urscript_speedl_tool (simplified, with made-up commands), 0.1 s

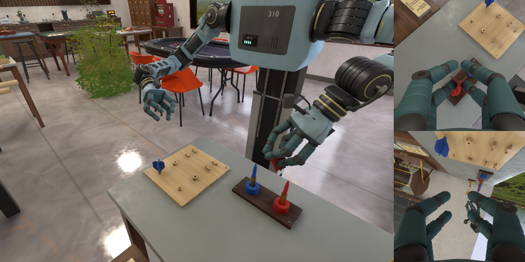R -117 321 630, 45 36 -81, 77 30 56, 25, tips 19 -21 131, 19 21 131, -19 21 131, -19 -21 131. L 176 305 377, -58 82 1, 3 1 100, 3, tips 19 10 131, 19 -9 131, -19 -11 131, -19 10 131. Base. Camera 487, -1 53 85, 100 2 0

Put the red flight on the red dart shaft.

right: speedl(in_tool([0.003, 0.002, -0.005, 0.00, 0.00, 0.00]), a=5)
right: rq_move(198)
right: set_thumb([0.000, 0.000, 0.000])
right: set_index([0.000, 0.000, 0.000])
right: set_middle([0.000, 0.000, 0.000])
right: set_ring([0.000, 0.000, 0.000])
left: speedl(in_tool([-0.080, -0.026, -0.033, 0.01, 0.03, -0.03]), a=5)
left: rq_move(248)
left: set_thumb([0.000, 0.000, 0.000])
left: set_index([0.000, 0.000, 0.000])
left: set_middle([0.000, 0.000, 0.000])
left: set_ring([0.000, 0.000, 0.000])
set_base([0.000, 0.000, 0.00])
